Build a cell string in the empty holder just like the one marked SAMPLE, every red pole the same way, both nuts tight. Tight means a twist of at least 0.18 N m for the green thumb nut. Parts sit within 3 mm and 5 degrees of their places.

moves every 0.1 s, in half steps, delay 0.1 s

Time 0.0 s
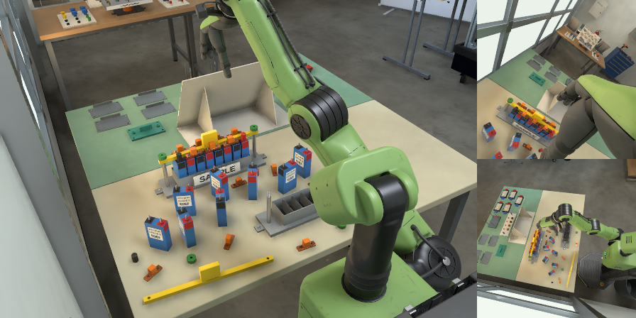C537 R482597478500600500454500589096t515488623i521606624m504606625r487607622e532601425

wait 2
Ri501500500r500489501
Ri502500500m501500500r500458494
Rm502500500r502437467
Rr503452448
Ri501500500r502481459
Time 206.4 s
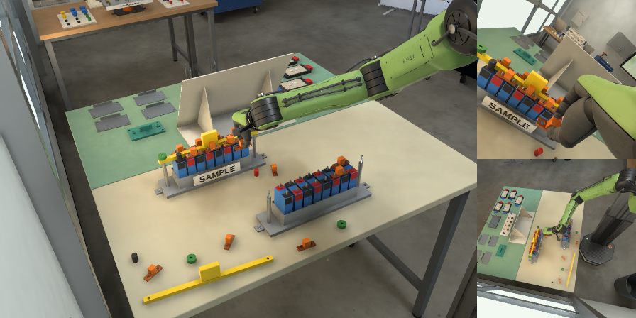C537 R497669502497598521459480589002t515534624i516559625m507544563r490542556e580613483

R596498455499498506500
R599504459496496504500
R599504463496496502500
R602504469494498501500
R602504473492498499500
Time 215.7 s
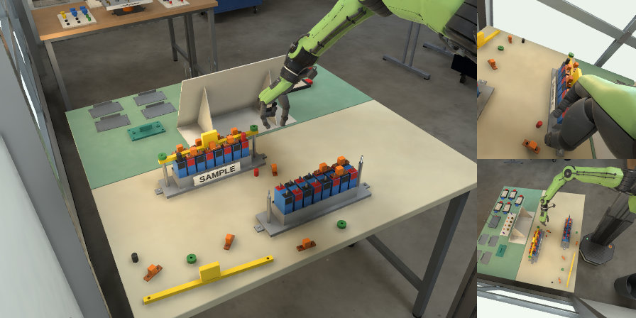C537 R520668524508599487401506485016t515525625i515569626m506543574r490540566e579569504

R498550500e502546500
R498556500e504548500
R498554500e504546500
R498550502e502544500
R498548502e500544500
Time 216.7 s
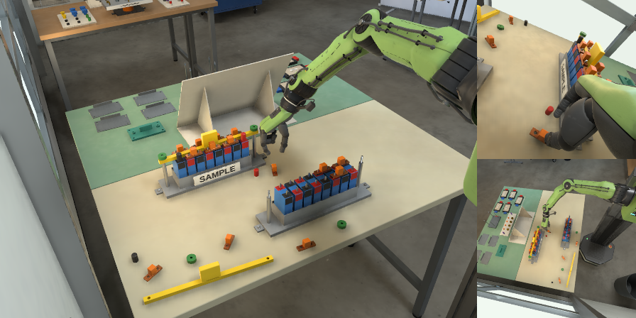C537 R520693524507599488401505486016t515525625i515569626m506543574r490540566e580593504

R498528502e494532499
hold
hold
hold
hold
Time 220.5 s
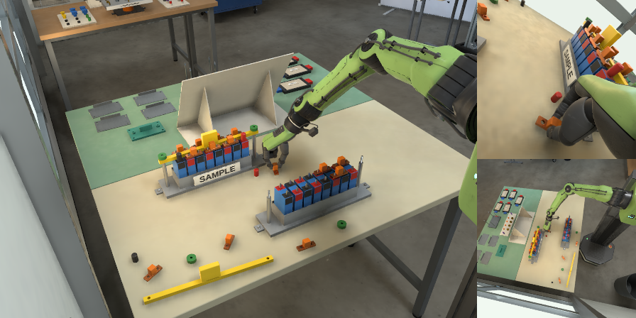C537 R520707524501600498400501491002t515534624i516559625m506544568r490540560e585605504

R496462504485492491500m500500497r500501498
R498480502491496495500
R500494500m500501498r500501498
hold
hold
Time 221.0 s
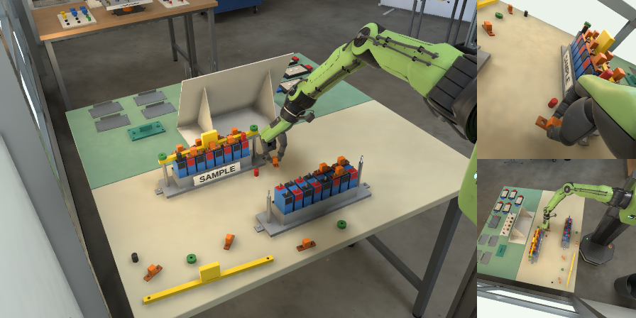C537 R520701524507599490401505486002t515534624i516559625m507545564r490542556e580601504

R500496500
R500486500e500488500
R500472498e500472500
R500458498e500460500
R502448498e498454500
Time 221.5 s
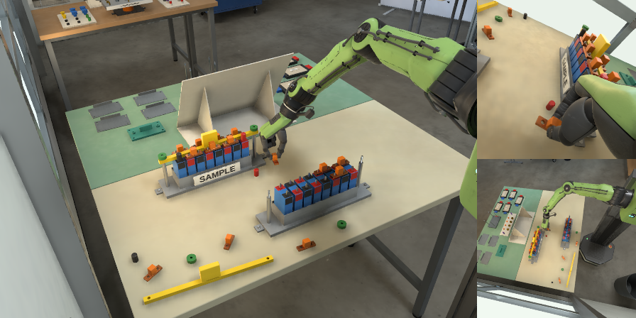C537 R520697525507599490401505486002t515534624i516559625m507545564r490542556e580598504

R502442498e496452500
R502446498e496452500
R502450498e498454500
R502450498e498454500
R504450496e500456500
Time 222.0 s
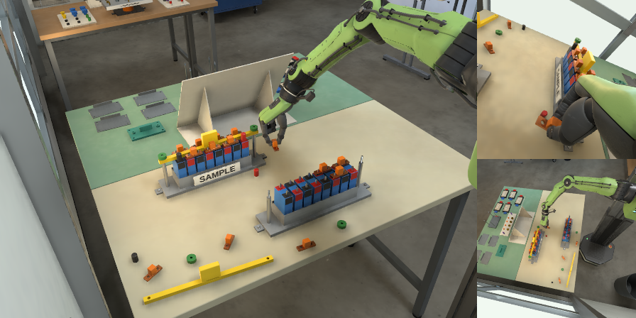C537 R519683525507599489401506486002t515535624i516559625m507545564r490542556e579585504

R504452496e500456500
R504452498e500456500
R502452498e500456500
R502458498e502458500
R502472496e504468500
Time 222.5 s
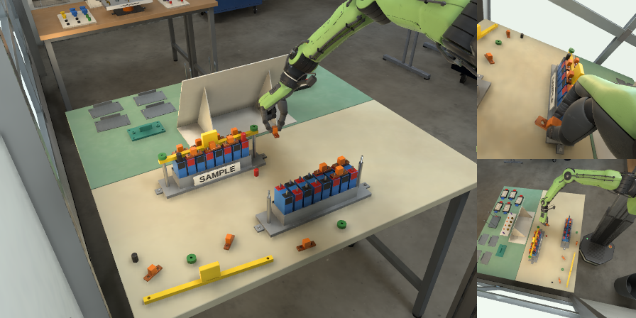C537 R519671525507599489401506486002t515535624i516559625m507545564r490542556e579572504

R502488498
hold
hold
hold
hold
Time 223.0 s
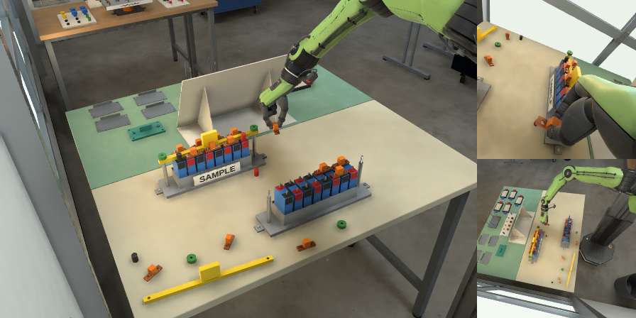C537 R520669524507599490401505486002t515535624i516559625m507545564r490542556e580568504

R479498488502508502500
R457498474504516504500t503518494m500500499r499501500
R442498461506524503500
R440498453507528505500
R447500449507530505500
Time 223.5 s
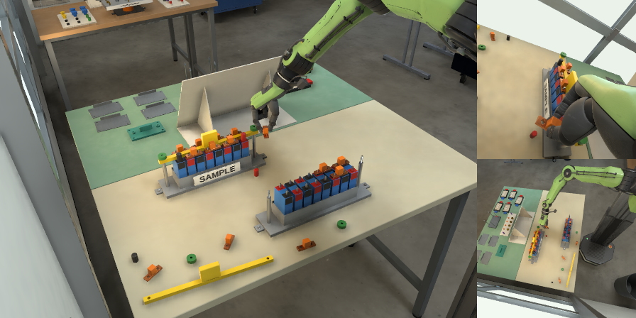C537 R510668519504600492400504500002t515534624i516559625m507545563r489543556e577566504

R461500447507530507500
R475500448509530507500
R487498447509530507500
R501500448507528507500
R513498447505528510500
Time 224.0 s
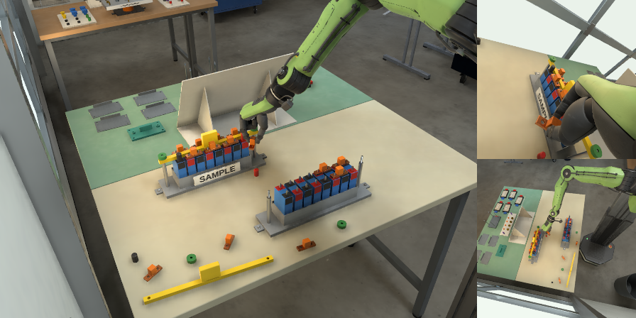C537 R502668505496600499404496528002t515534624i516559625m507545563r489543556e572563503

R530498449505530508500
R544498450505530506500
R558500451504532504500
R566498454502534504500
R576500457500534502500
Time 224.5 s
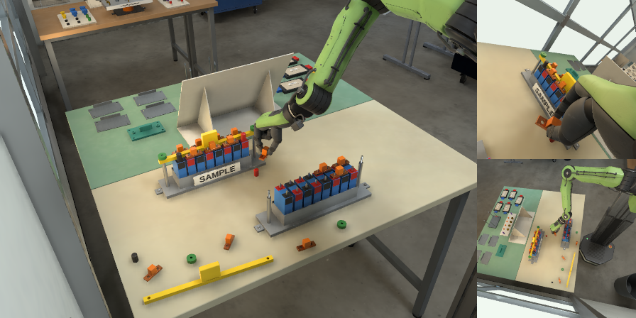C537 R513668491491599505416489553002t516534624i516559625m507545563r489543556e577566503

R583500460498534502500
R587500464498536500500
R585500466498536498500
R583500466496536496500
R579502469496534496500
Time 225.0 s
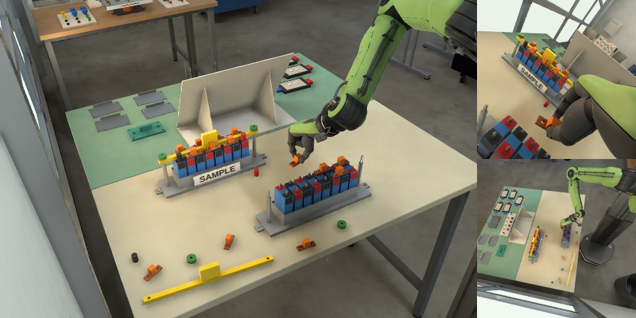C537 R535668481492599506438490578002t516534624i516559625m507545563r489543556e592577504

R566502474496530496500
R548500480498522496500
R527500489500512498500
hold
hold
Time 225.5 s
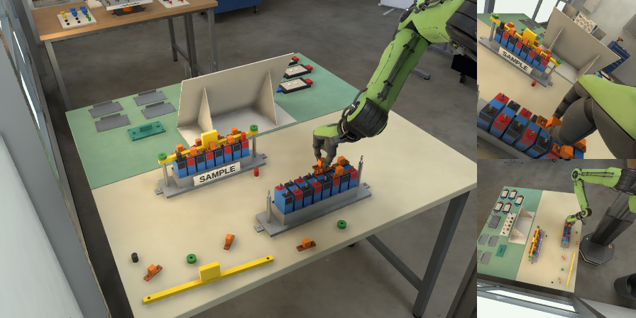C537 R548668476496600505455494589002t516534624i516559625m507545563r489543556e605587501

R500502498500500500500
hold
R502502500
R500514500502504496500
R500528500501506492500
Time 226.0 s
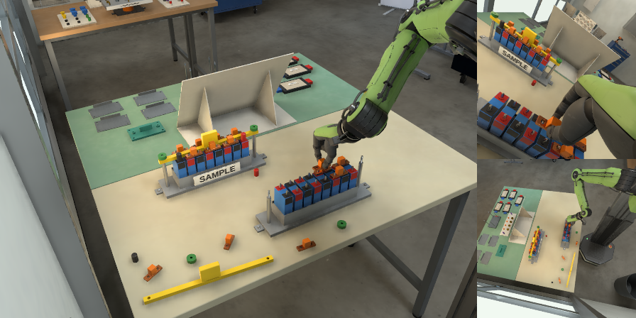C537 R548668476496600505455494589002t516534624i516559625m507545563r489543556e606587500

R500536498499504492500
R500534500497502494500
R498520500498500498500
R498506500
hold
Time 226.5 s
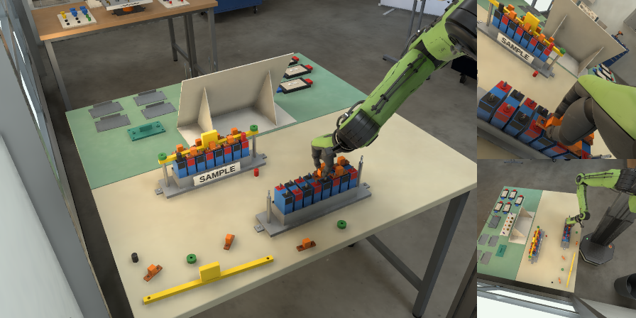C537 R548676476502600504458498591002t516534624i516559625m507545563r489543556e612599494

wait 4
R500500498
hold
hold
R500498498
hold
R500500500
R500502502498498502500
R502504502
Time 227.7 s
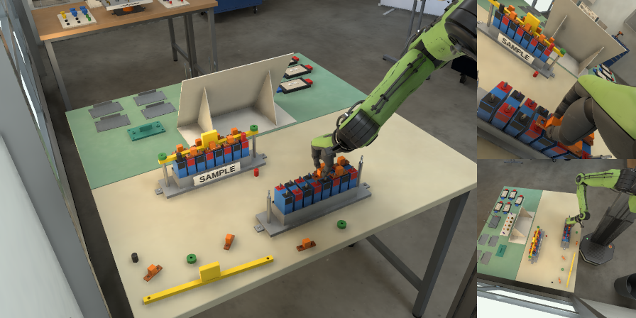C537 R548676476502600504458498591002t516534624i516559625m507545563r489543556e612599494

R502506500
R500508500
R500510500498500500500
R500512498
R500512500498500498500
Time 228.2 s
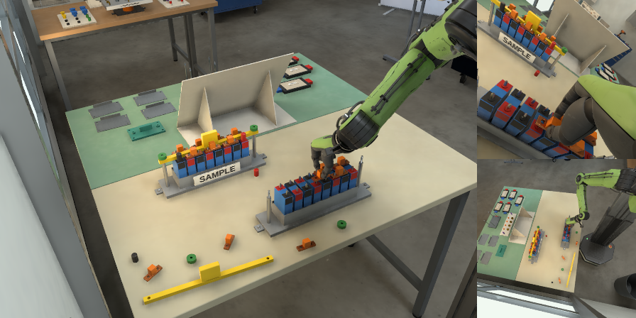C537 R548678477501600502457499590002t516534624i516559625m507545563r489543556e612598494

R500510500
R500510500
R500508498
R500504498500500500500
R500502500
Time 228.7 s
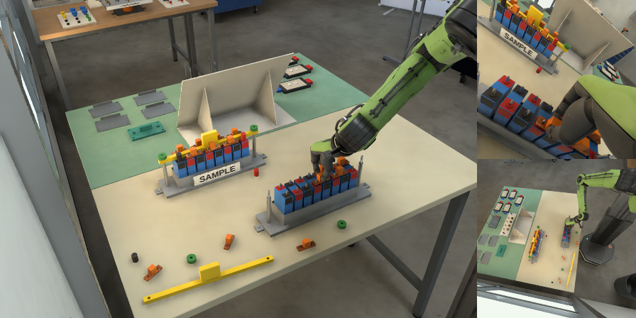C537 R548681477502600500457501590002t516535624i516559625m507545563r489543556e613601492

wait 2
Rt502511497i501490497
Rt500502500i500498500
Rt500499500i500501500
Rt500498500i500502500
Rt500497499i500503499
Rt500494500i499506500m500500502r500499502
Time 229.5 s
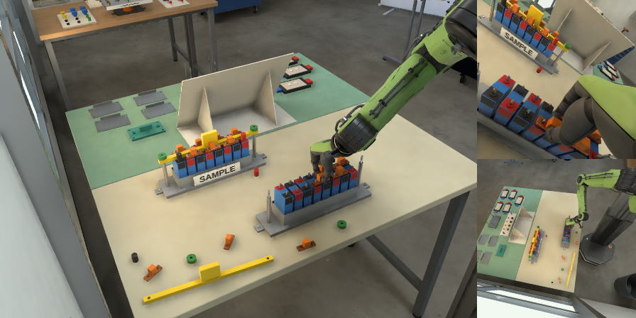C537 R548681477502600500457501590006t515532625i516561626m507545563r489543556e613601492

Rt500493500i499507500r500499505
Rm500499507r501499505
Rm500499504r501499505
Rm500499506r500499505
Rm500500505r500499504
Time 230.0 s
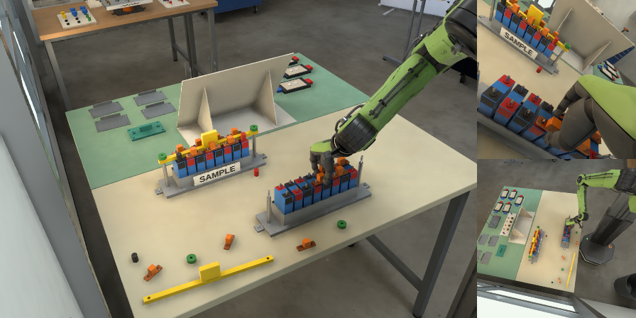C537 R548681477502600500457501590016t515525625i515569626m507544568r490542561e613601492

Rm499500505r500499503
R500496498
R500486498502500502500m500500501
R500472500504500504500
R502454500507504505500
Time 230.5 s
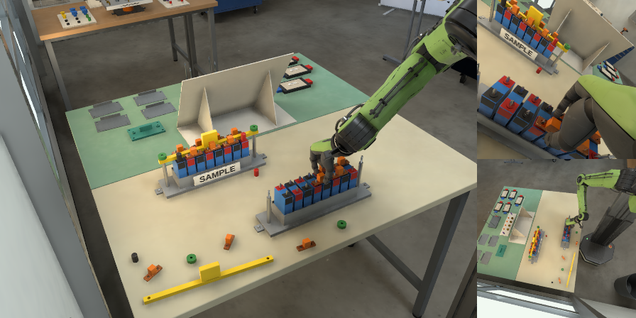C537 R548680476502600501457500590016t515525625i515569626m506543574r490540566e613600493

R504452502509510507500
R506470503507522507500
R505490506505532506500
R505500508505534506500
R503500512507534505500
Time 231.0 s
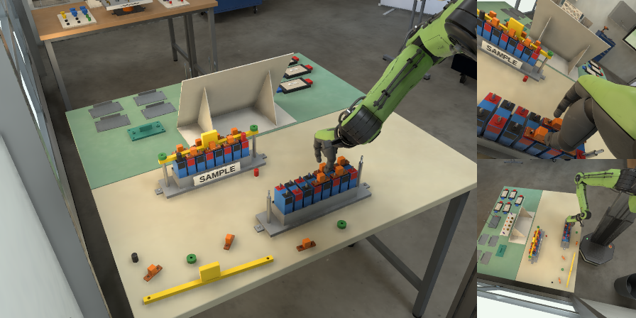C537 R549671478497600507472493596016t515525625i515569626m507543574r490540566e611598495

R501500514507534505500
R501500514509536505500
R501500516508534503500
R499500516508532503500
R499500516508526503500
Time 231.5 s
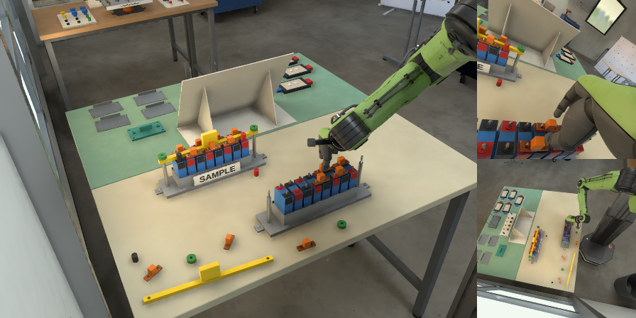C537 R549671481495599514504486599016t515525625i515569626m507543574r490540566e610608488

R499498512506518503500
R501498506504510502500
hold
hold
R500500500
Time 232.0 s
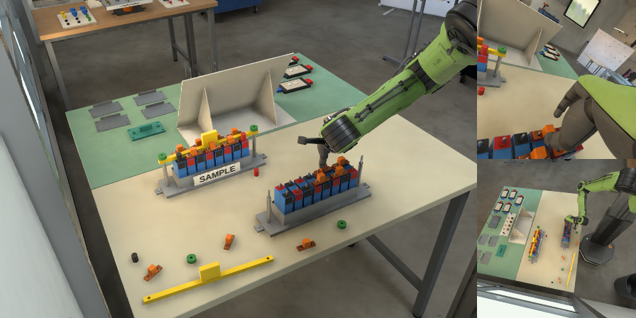C537 R549671484496598520519482597016t515525625i515569626m507543574r490540566e608611486

B498500505
B494500516
B488500531
R500498498 B483499545
B478499556
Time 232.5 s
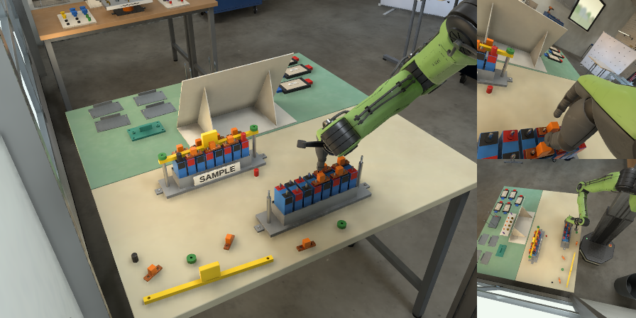C537 R547671480495598519513482597016t515525625i515569626m507543574r490540566e607611486

R500498498500498500500 B475499564
B473498571
B471498577
B470498576
B471498574
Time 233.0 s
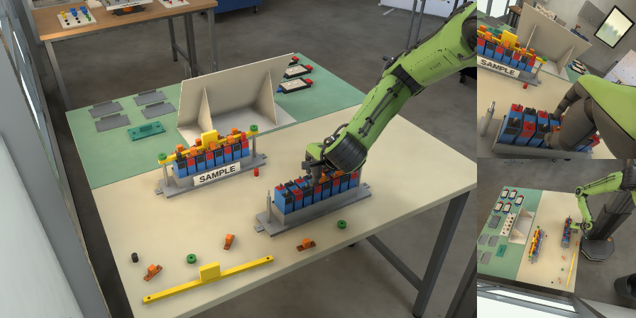C537 R538671462490598517487482597016t515525625i515569626m507543574r490540566e595611483

B473498571
B475498564
B479499554
R500502500 B484499541
B488499529
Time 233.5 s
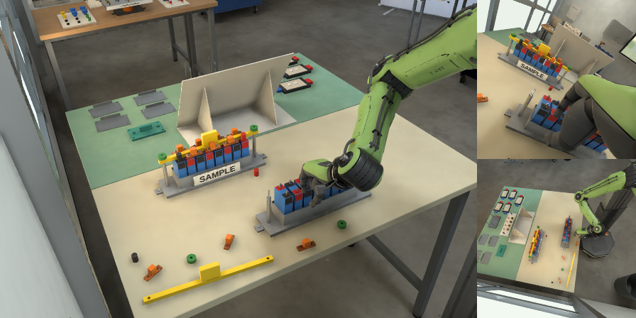C537 R535671444486598514464482592016t515525625i515569626m507543574r490540566e585611478

B493499516
R500500500
hold
R500500500
hold
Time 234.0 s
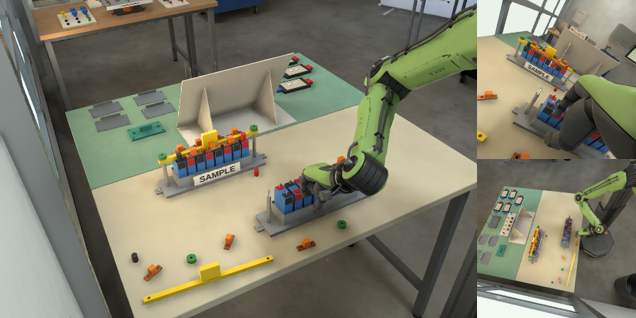C537 R535671442486598514460482590016t515525625i515569626m507543574r490540566e583611477

hold
hold
R500528500496502496500 B500500500
R500558502493502493500
R500580504491502489500
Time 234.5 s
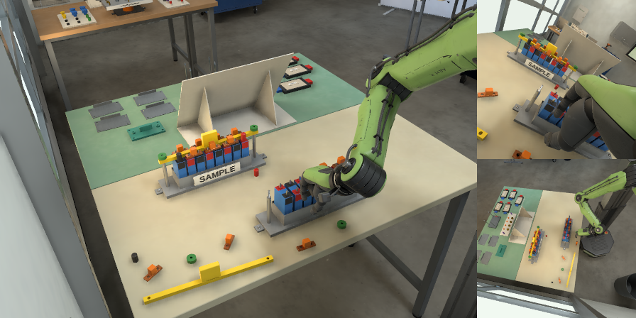C537 R535675442487598512461484591016t515525625i515569626m507543574r490540566e584612476

R500590502489504489500
R500596502489504489500
R500594502489502491500
R500578502491502493500
R502558500493502495500
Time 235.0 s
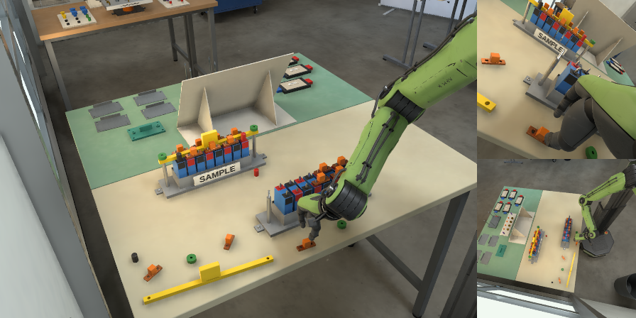C537 R535700442498600503462496593016t515525625i515569626m507543574r490540566e590621469

R500540500496502496500
R500526500
R500512500498500500500
hold
hold
